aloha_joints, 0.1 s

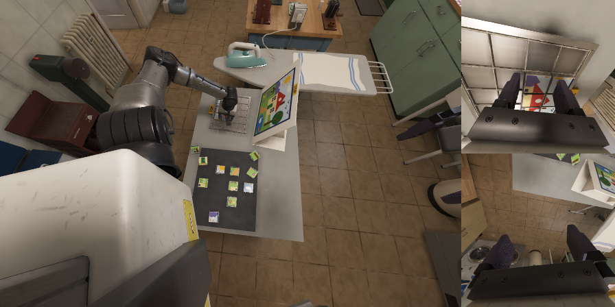R joints 118 8 -94 80 -63 95 -108, 499 43 589, 0 0 -100, 0 100 0, 94. L joints -5 72 -33 89 67 -62 78, 286 581 42, -14 6 -99, -91 39 15, 60. Torso joints 550. Base. Head 75 69. Camera 175 54 813, 9 35 -93, 97 -26 0
[-0.084, 1.264, -0.582, 1.547, 1.164, -1.078, 1.361, 0.64, 2.052, 0.142, -1.638, 1.397, -1.102, 1.654, -1.882, 1.00, 0.550, 0.000, 0.000, 0.000, 1.309, 1.199]

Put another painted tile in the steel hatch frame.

[-0.161, 1.329, -0.576, 1.736, 1.127, -1.048, 1.540, 0.64, 2.052, 0.142, -1.638, 1.397, -1.102, 1.654, -1.882, 1.00, 0.550, 0.000, 0.000, 0.000, 1.309, 1.197]
